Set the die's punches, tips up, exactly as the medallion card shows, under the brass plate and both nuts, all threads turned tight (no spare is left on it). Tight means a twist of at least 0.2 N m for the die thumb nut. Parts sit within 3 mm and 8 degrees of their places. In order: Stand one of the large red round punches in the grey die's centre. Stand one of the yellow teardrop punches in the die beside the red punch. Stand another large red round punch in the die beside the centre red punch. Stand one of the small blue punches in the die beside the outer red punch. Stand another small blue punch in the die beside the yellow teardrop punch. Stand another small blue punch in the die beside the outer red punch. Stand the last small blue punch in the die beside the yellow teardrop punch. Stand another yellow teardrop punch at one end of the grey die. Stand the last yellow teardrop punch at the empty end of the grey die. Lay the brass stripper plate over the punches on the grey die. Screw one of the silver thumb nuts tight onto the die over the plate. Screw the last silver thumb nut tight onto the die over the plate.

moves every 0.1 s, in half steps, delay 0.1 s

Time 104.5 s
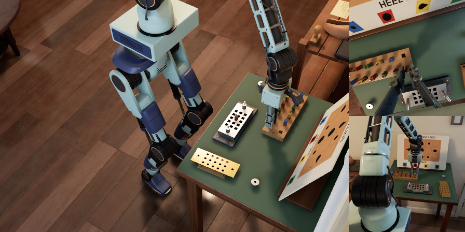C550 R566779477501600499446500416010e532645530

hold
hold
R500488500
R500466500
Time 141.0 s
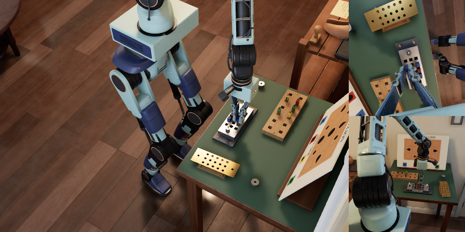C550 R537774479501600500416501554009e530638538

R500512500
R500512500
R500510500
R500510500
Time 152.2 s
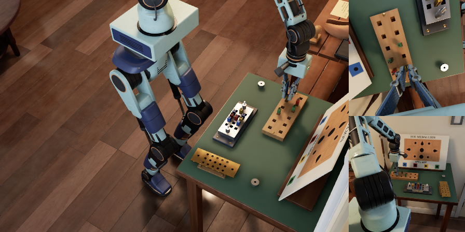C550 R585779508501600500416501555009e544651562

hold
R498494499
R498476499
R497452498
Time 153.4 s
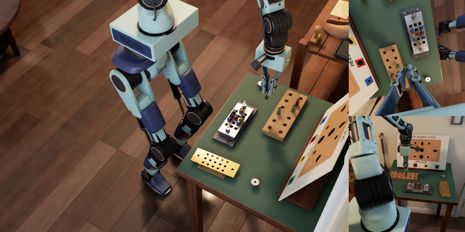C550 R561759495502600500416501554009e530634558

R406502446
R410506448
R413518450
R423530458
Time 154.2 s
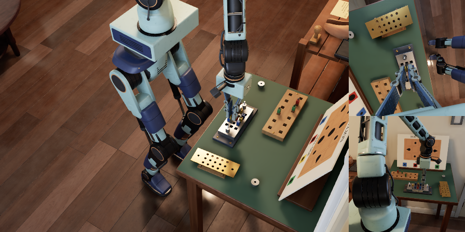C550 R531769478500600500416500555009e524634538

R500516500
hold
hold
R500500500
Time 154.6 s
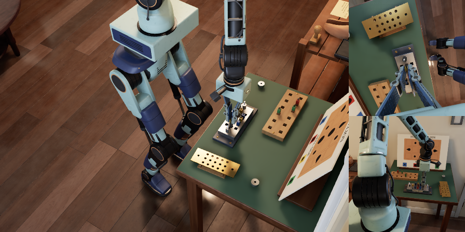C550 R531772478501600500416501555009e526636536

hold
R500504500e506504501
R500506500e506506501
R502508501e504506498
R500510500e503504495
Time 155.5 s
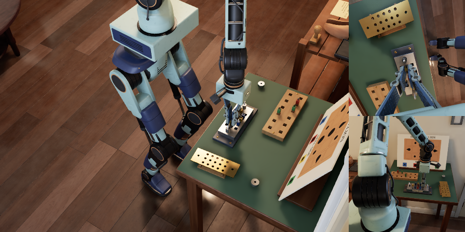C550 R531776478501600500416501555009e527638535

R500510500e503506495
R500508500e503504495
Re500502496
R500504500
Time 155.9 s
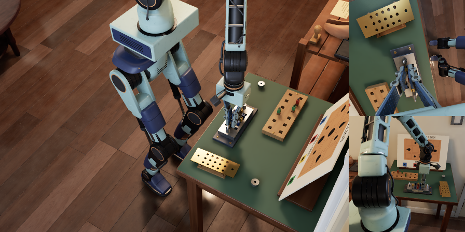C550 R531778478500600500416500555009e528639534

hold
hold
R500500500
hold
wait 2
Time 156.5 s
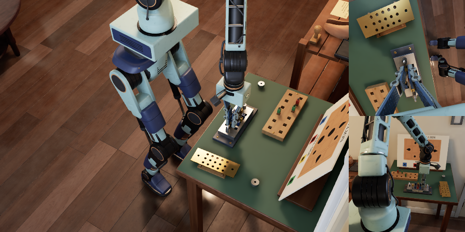C550 R531778478501600500416501555009e528639534

R500500500500500500510
R500500500500500500506
hold
hold
R500496500
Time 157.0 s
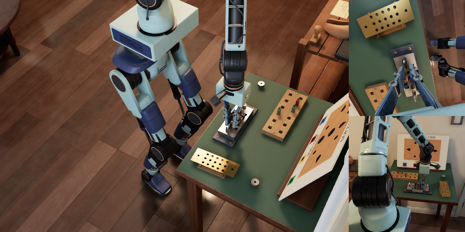C550 R531778478501600500416501555015e528639533

R500480500
R497462494500502500500
R489452480500514500500
R483454462500532500540
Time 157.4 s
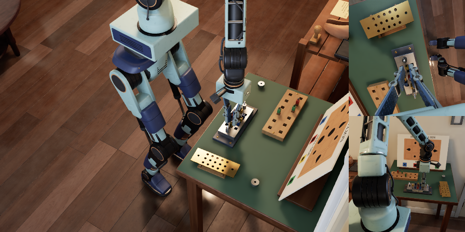C550 R531773477501600500417501555015e526636535

R476468445500556500540
R472484433502576501540
R469494429502584501540
R468498428500586500540
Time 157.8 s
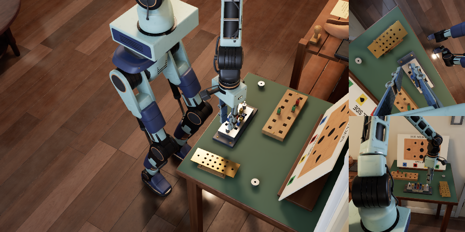C550 R526766465501600500450500587040e528640531

R469502429500586500531e523550460
R470510432499586502500
R473522436499584502500
R475532444500576500500
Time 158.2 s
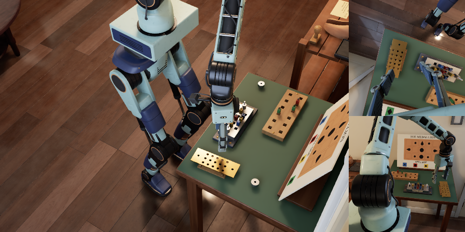C550 R520767451500600500505500600078e532649524

R485542466500554500500
R495546485500534500500
R501540498498516499500
R500528500
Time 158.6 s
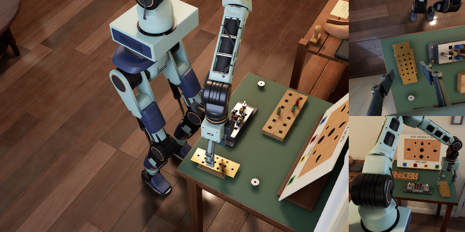C550 R516775443500600501546499589078e533659516

R500514500
hold
hold
hold
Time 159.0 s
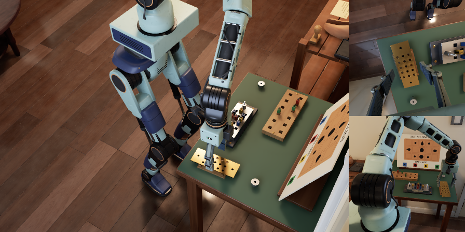C550 R516779443501600500548500588078e533661515

R498512499
R498526496
R498530496
R498526499498500499500
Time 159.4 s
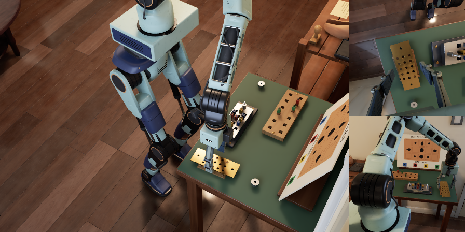C550 R515784443500600500548500588078e534663513

R500514500
R500504500500500500466
R500500500
hold
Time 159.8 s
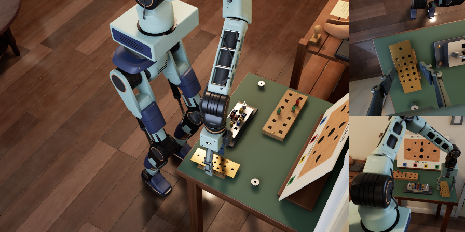C550 R515785443501600500548500588075e534664512

hold
hold
hold
R500496500
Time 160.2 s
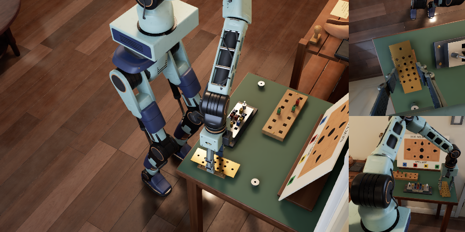C550 R515785443501600500548500588055e534664512

R500480500
R502456501500496500500e502478517
R504430509500480500500e497460529
R506416517500464500500
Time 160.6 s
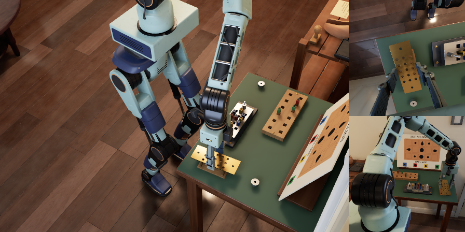C550 R516779443501600500545500589055e534662514

R513424533500448500500
R521444547500436500500
R530468559500432500500
R532482565500432500500
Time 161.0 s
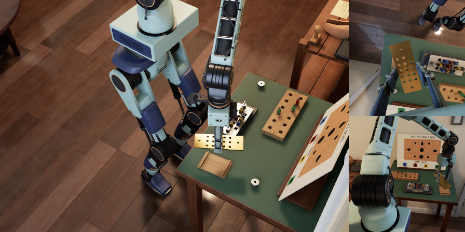C550 R520765451501600499505501600055e531648523

R531492566500434500500e494464547
R534496568500432500500e493466544
R534500568502432501500
R533500567500432500500
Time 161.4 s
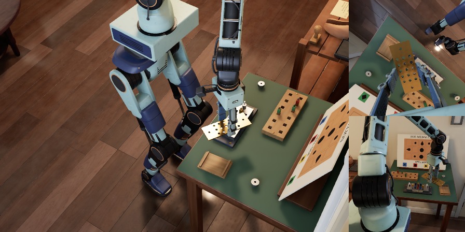C550 R528764467501600499450501587055e528637536

R532504569500434500500
R532506569500442500500
R529516561502458501500
R524524546503476499500
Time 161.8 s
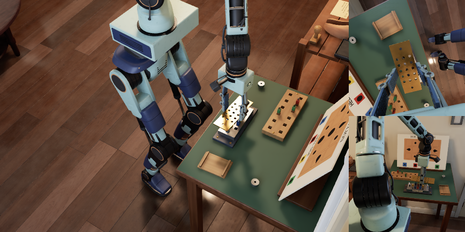C550 R534765480501600499420501560055e525632542

R515528527501490498500
R505526512
R501516503500500500500
hold
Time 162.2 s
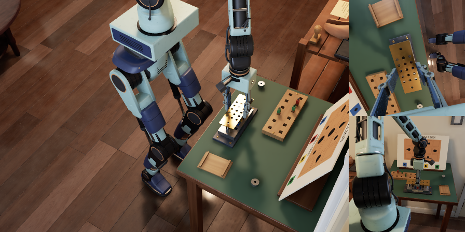C550 R536771486501600500416501554055e526633543

hold
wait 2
R501500498
R501504498
R498508499
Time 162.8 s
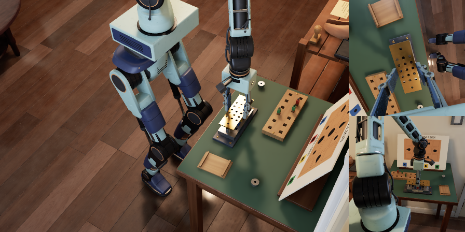C550 R536771485501600500416501554055e527634542

R498508499
R500510500
R500510500
R500510500
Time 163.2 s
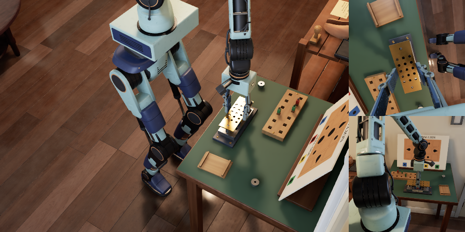C550 R536774485501600500416501554055e528635541

R500508500
R500508500
hold
hold
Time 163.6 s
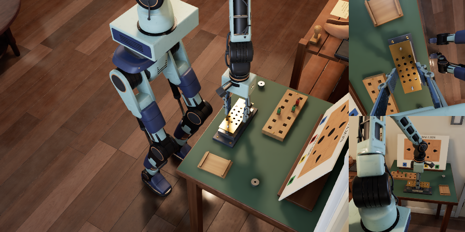C550 R536776485501600500416501554055e528636540

hold
R500500500500500500513
hold
hold
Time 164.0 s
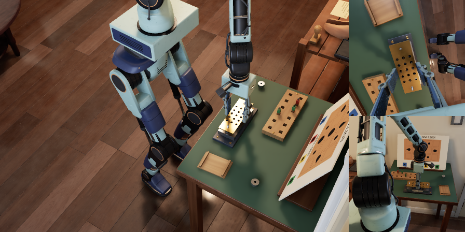C550 R536776485501600500416501554057e528636539

hold
hold
hold
R500490500
R501470503
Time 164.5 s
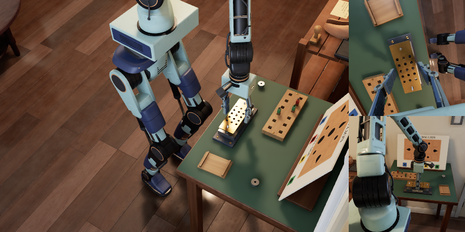C550 R536776485501600500416501554069e528636539

R508454514500490500500
R519444534500466500500
R529450549500442500476
R532470553499424502500e475474536
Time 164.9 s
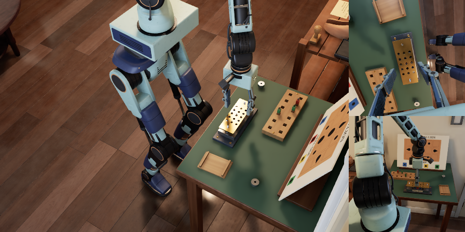C550 R538767489501600500410501544069e524630545

R534488552499414502500e481484526
R534496552502410501500e482486515
R532498553502410501500
R532500553500410500500
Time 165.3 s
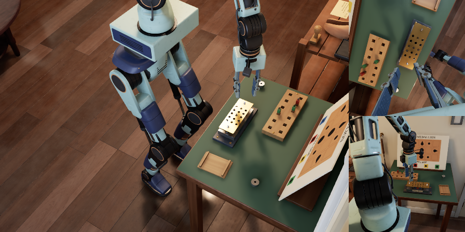C550 R546763500500600500401500484045e519626551

R534500552500410500500
R533500551500412500500
R533500551500412500500
R533500551500410500500
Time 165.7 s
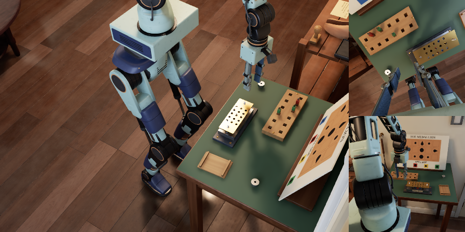C550 R553763512500600499433500425045e516624553

R533502551500410500500
R533506551500410500500
R533516551500414500500
R533534551501424498500
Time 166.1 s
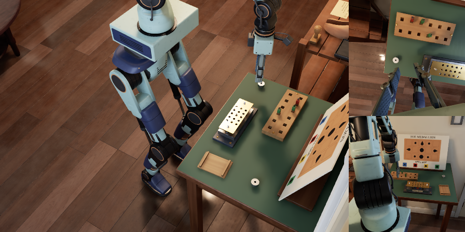C550 R560763523500600499496499400045e515623554

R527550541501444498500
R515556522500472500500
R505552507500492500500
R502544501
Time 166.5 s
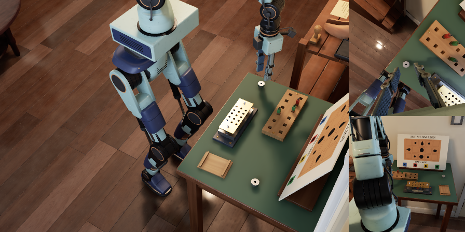C550 R566773532500600499537499407045e522628552

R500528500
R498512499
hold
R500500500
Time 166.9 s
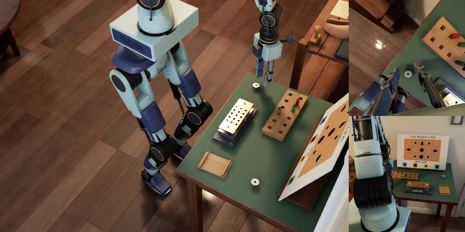C550 R566780532501600499537499407045e527632550

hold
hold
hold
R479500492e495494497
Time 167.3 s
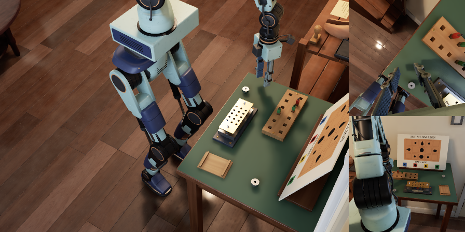C550 R566780532501600499537499407045e527632550

R458500485e485488489
R447500481e479486481
R447500481e477488480
R458502485e482490483
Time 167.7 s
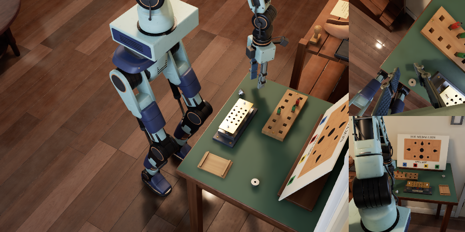C550 R558780529501600499537499407045e524630548

R471500490e488494489
R484500495e496498495
R494500499
hold
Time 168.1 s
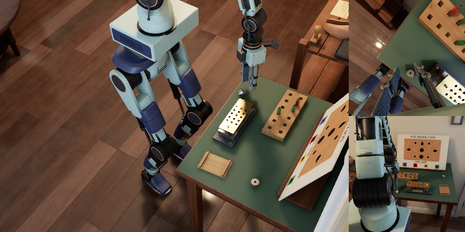C550 R551780527501600499537499407045e521628545

hold
R501506498494502518500
R505508496489506535500
R508508498483508546500
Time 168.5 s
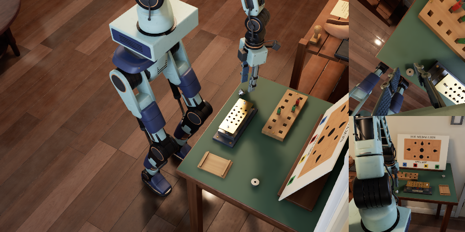C550 R552781527488599496536500407045e527632552

R503504495482508547500e576570581
R503502495482508547500
R505504496482508547500
R503504495483508550500
